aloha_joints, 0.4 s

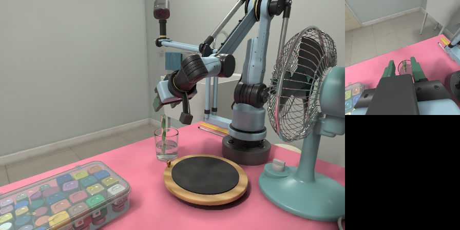R joints -5 -5 126 -54 107 98, 232 -145 192, -23 -79 -57, -97 23 6, 44. Camera 633 367 365, -61 -73 -30, -76 65 -1
[-0.087, -0.086, 2.193, -0.936, 1.870, 1.707, 0.47]

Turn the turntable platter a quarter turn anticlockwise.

[-0.093, -0.244, 1.905, -0.712, 1.747, 1.593, 0.47]
